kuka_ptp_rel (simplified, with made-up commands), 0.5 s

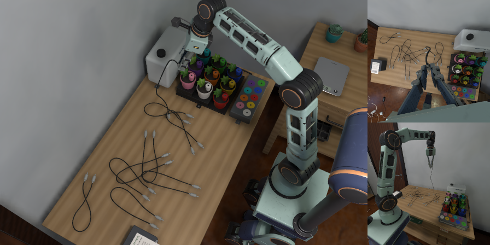R joints 20 14 2 71 11 82 -42, 548 -116 517, 28 12 -95, 39 -92 0, 12. Torso joints 400. Base. Camera 179 608 1511, 22 -44 -87, -89 -46 0

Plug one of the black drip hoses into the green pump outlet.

GRIP(0.0)
